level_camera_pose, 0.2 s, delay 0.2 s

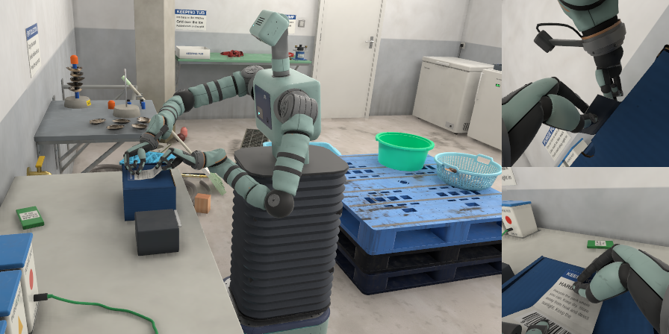R -340 554 1349, 21 69 -69, -95 -4 -32, 0, tips 15 33 103, 14 47 104, 5 37 58. L -267 540 1366, -73 48 -48, 48 87 14, 0, tips 14 -34 104, 14 -43 105, 5 -38 53. Base. Camera 668, 2 36 93, 100 -6 0
R415639587521569431405496468000t500500500i500500500m500500500 L433635591427548452548587514000t500500500i500500500m500500500 B500500500

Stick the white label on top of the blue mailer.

R415640587521570431405497468002t498496501i499502501m500500501 L434635591427548452548587513000t500504500i500497500m500500501
